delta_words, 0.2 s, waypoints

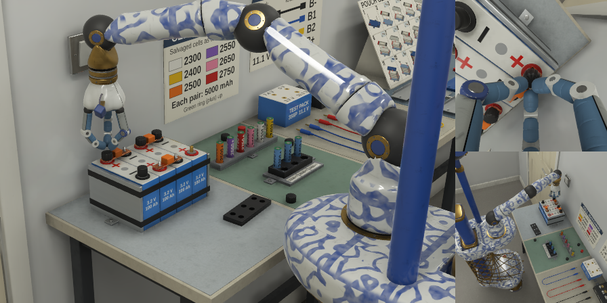R -250 696 1506, 0 100 1, -89 -1 45, 5, tips 0 -13 143, 9 5 141, -8 4 141. Base. Camera 853, 1 43 91, 100 -2 0

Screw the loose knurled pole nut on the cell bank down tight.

R right 0 ccw 21 open 23t500490504i511506506m489507506 B500500500
